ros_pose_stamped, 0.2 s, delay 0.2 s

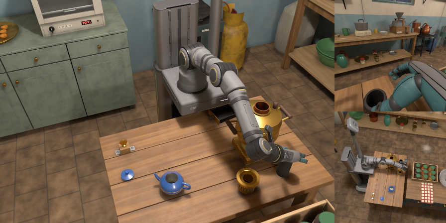R 589 170 961, -50 49 -71, 71 71 0, 71, tips 13 -2 105, 17 82 106, 3 82 105. Base. Camera 1132 -464 1867, -70 22 -68, 33 94 -4
pose: {position: {x: 0.5890, y: 0.1702, z: 0.9615}, orientation: {x: -0.355, y: -0.855, z: -0.143, w: 0.349}}
gripper: {position: 0.0710}
thumb: {thumb_x: 0.0126, thumb_y: -0.0016, thumb_z: 0.1049}
index: {index_x: 0.0174, index_y: 0.0821, index_z: 0.1055}
middle: {middle_x: 0.0033, middle_y: 0.0819, middle_z: 0.1054}
base: {forward: 0.0000, left: 0.0000, turn_left: 0.000}

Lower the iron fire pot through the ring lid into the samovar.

pose: {position: {x: 0.5892, y: 0.1710, z: 0.9567}, orientation: {x: -0.353, y: -0.854, z: -0.145, w: 0.352}}
gripper: {position: 0.0735}
thumb: {thumb_x: 0.0129, thumb_y: -0.0036, thumb_z: 0.1045}
index: {index_x: 0.0173, index_y: 0.0830, index_z: 0.1053}
middle: {middle_x: 0.0033, middle_y: 0.0825, middle_z: 0.1054}
